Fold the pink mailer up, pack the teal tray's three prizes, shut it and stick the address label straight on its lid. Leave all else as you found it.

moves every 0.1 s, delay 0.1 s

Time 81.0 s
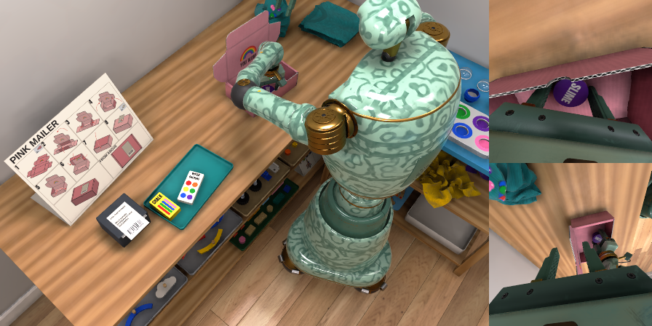C557 R535775598477595479569500428045e614739585 L522832546500600500406500467066e501759479

L500497500
L500493500
L500493499
hold
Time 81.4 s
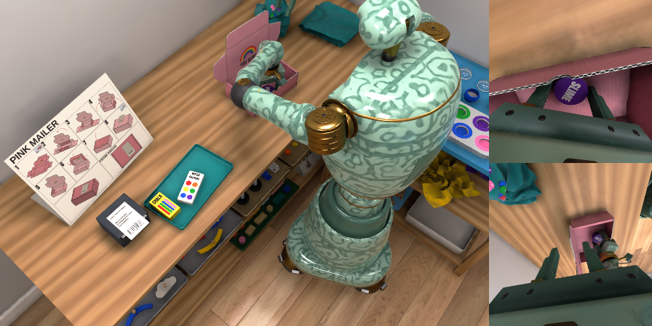C557 R535775598477595479569500428045e614739585 L522831546499600500406499467066e500758479

L500498500
hold
hold
hold
L501480499
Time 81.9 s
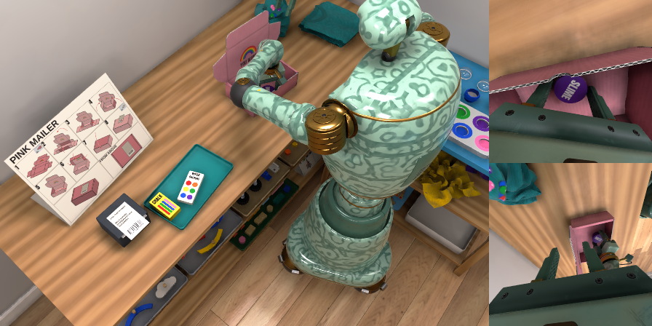C557 R535775598477595479569500428045e614739585 L522830546499600500406499467066e500757479

L501459500
L500451500
L498456496
L488470481499503500500
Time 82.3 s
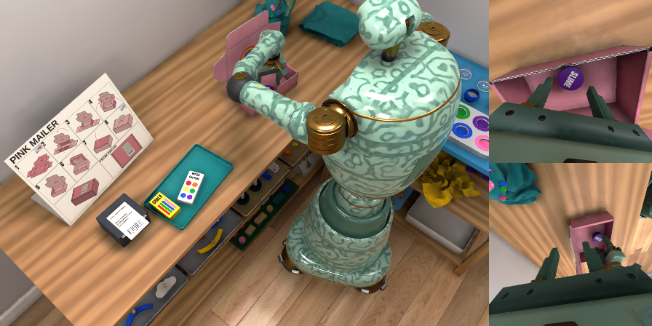C557 R535775598477595479569500428045e614739585 L522817546499600500406499467066e497749479

L478485464499506500500
L472494455500507499500
L471496453500507499500
L472498453499507500500
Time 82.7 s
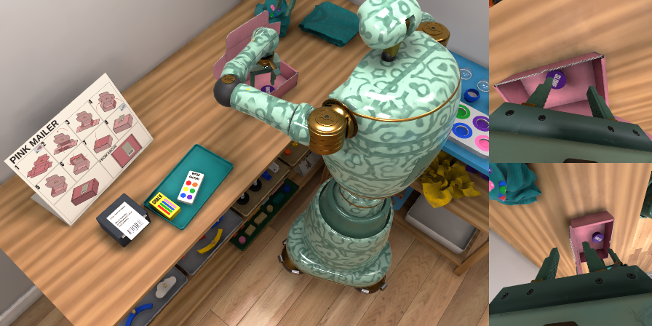C557 R534775598477595479569500428045e614739585 L513808531500600501403500475066e484744462

L471499454499507500500
L471500453499507500500
L471500453499507500500
L470501453499507500500
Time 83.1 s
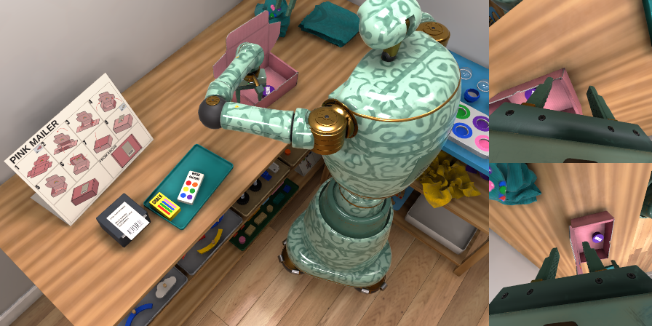C557 R535775598477595479569500428045e614739585 L502808514500600501401500483066e478743446

L470501454499508500500
L471501454499508500500
L471501453500508500500
L471502453500507500500
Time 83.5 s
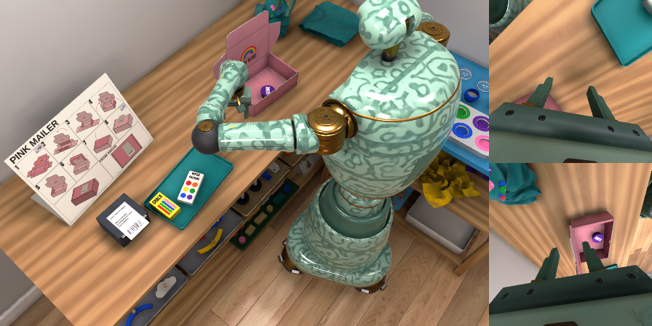C557 R535775598477595479569500428045e614739585 L489808495500600500400500495066e476743424

L471502454499507500500
L472502455499508500500
L472501455500508500500
L472501454500508500500
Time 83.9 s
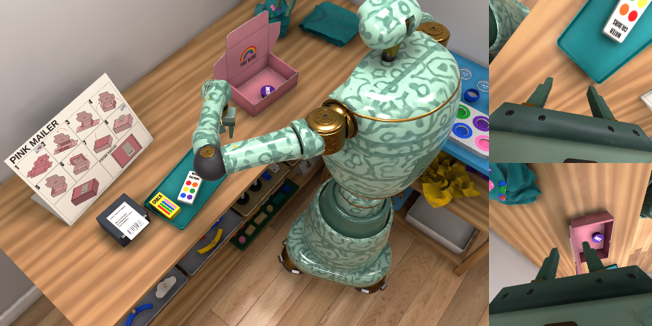C557 R535775598477595479569500428045e614739585 L477809475500600500400500506066e479742403

L472501454499508501500
L472502454499508501500
L472502454500508500500
L472502453500508500500
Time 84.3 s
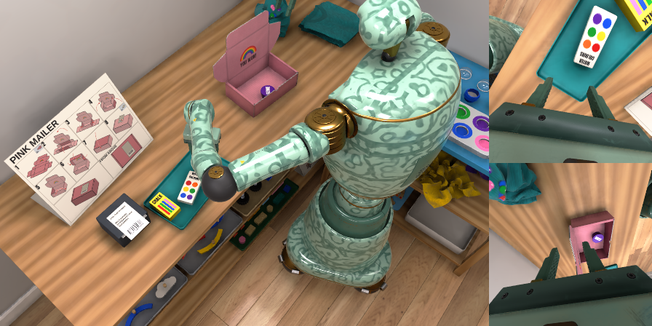C557 R535775598477595479569500428045e614739585 L465810456500600500402500518066e486740388

L475501457500508500500
L485501473499505500500
L495500490499502501500
hold
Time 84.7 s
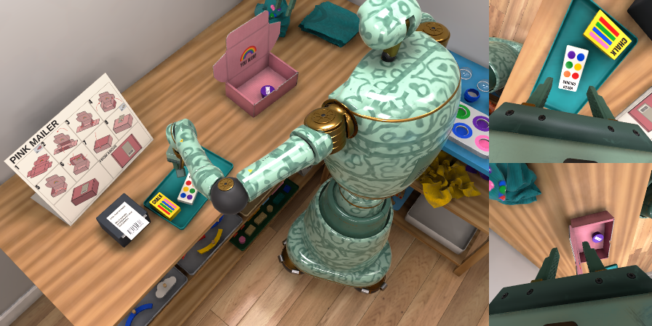C557 R535775598477595479569501428045e614739585 L455810439500600500404500528066e492737379

hold
hold
hold
L500520500
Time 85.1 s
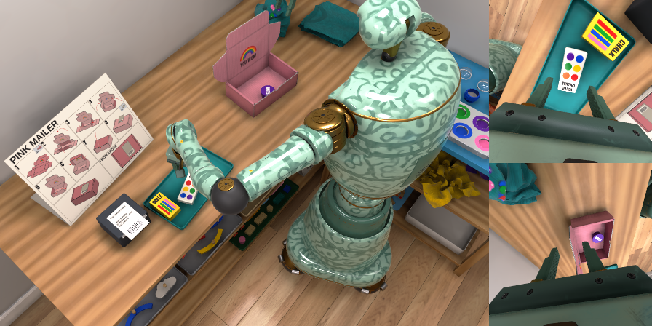C557 R535775598477595479569500428045e614739585 L455810438499600500404500528066e492737379

L499540499501500499500
L499543498
L500534499
L501525499500500501500
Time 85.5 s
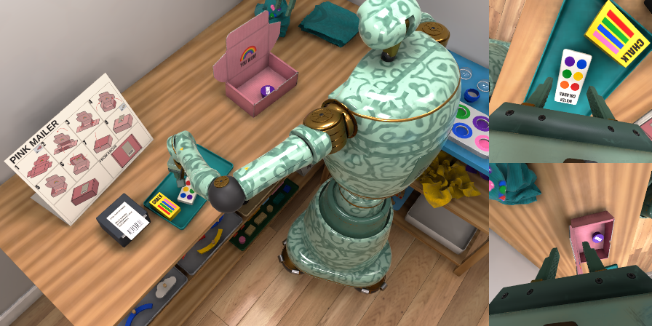C557 R534775598477595479569500428045e614739585 L454826438501600500404501528066e489741383

L501519499
L500511499
hold
hold
